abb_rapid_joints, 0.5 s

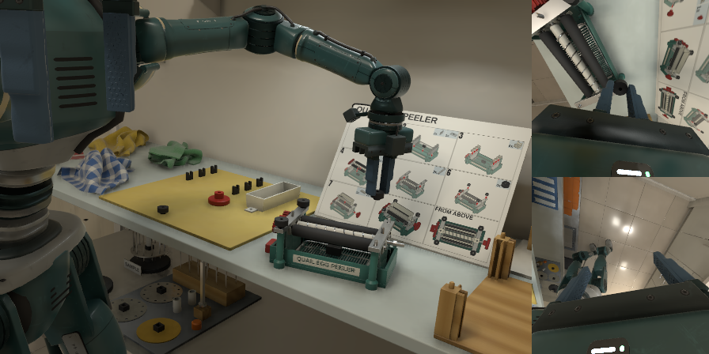R joints 12 116 13 117 -55 99 -150, 303 -373 1243, 0 0 -100, 0 -100 0, 110. L joints 101 41 -118 72 105 -74 155, 558 304 997, -1 0 -100, 79 61 -1, 24. Torso joints 476. Base. Camera 481 -707 1304, -14 95 -28, 99 16 4
T_ROB_R: MoveAbsJ [11.8,116.1,13.0,116.9,-55.3,99.3,-149.9], vmax, fine, tool0;
T_ROB_R: g_MoveTo 110.0;
T_ROB_L: MoveAbsJ [100.6,40.9,-117.5,72.1,104.7,-73.7,154.6], vmax, fine, tool0;
T_ROB_L: g_MoveTo 24.1;
Set_torso [475.5];
Set_base [0.0,0.0,0.0];

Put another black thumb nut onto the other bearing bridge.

T_ROB_R: MoveAbsJ [11.9,116.0,13.0,116.9,-55.3,99.3,-150.0], vmax, fine, tool0;
T_ROB_L: MoveAbsJ [97.4,34.4,-116.2,62.5,106.3,-73.9,163.6], vmax, fine, tool0;
T_ROB_L: g_MoveTo 0.1;
Set_base [0.2,0.1,0.0];
